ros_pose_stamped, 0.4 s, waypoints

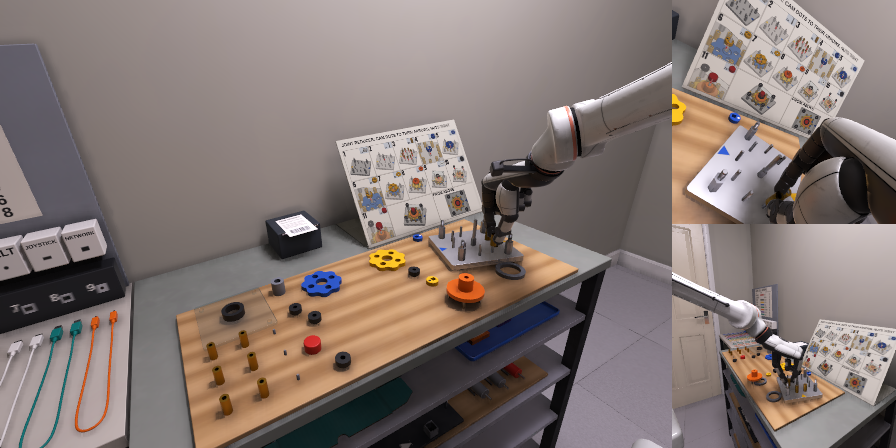R 516 -304 878, 5 -3 -100, 82 -57 6, 0, tips 22 51 176, 23 80 179, 9 64 89, -15 61 79, -31 60 72. Base. Camera 187 414 1257, 71 -56 -42, -65 -76 -8
pose: {position: {x: 0.5159, y: -0.3040, z: 0.8785}, orientation: {x: 0.886, y: 0.463, z: 0.016, w: 0.026}}
gripper: {position: 0.0000}
thumb: {thumb_x: 0.0225, thumb_y: 0.0513, thumb_z: 0.1764}
index: {index_x: 0.0226, index_y: 0.0803, index_z: 0.1785}
middle: {middle_x: 0.0094, middle_y: 0.0638, middle_z: 0.0889}
ring: {ring_x: -0.0147, ring_y: 0.0614, ring_z: 0.0793}
little: {little_x: -0.0314, little_y: 0.0597, little_z: 0.0721}
base: {forward: 0.0000, left: 0.0000, turn_left: 0.000}

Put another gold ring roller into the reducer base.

pose: {position: {x: 0.5160, y: -0.3040, z: 0.8680}, orientation: {x: 0.886, y: 0.463, z: 0.016, w: 0.026}}
gripper: {position: 0.0003}
thumb: {thumb_x: 0.0237, thumb_y: 0.0625, thumb_z: 0.1732}
index: {index_x: 0.0243, index_y: 0.0684, index_z: 0.1748}
middle: {middle_x: 0.0093, middle_y: 0.0639, middle_z: 0.0889}
ring: {ring_x: -0.0151, ring_y: 0.0619, ring_z: 0.0789}
little: {little_x: -0.0307, little_y: 0.0596, little_z: 0.0721}
base: {forward: -0.0001, left: 0.0000, turn_left: 0.000}
